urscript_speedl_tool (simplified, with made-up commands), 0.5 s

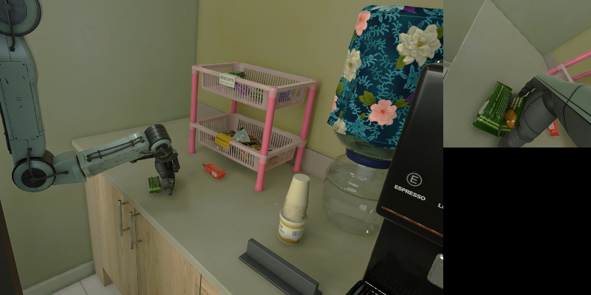R -147 611 1031, 25 97 4, -15 0 99, 73, tips 20 -7 149, 20 118 150, 8 52 90, -13 48 80. Base. Camera 632, 3 40 91, 100 -8 0

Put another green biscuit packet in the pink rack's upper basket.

speedl(in_tool([0.000, 0.000, 0.000, 0.00, 0.00, 0.00]), a=5)
rq_move(161)
set_thumb([-0.001, 0.033, -0.001])
set_index([-0.002, -0.036, -0.001])
set_middle([0.000, 0.000, 0.000])
set_ring([0.000, 0.000, 0.000])
set_base([0.000, 0.000, 0.000])
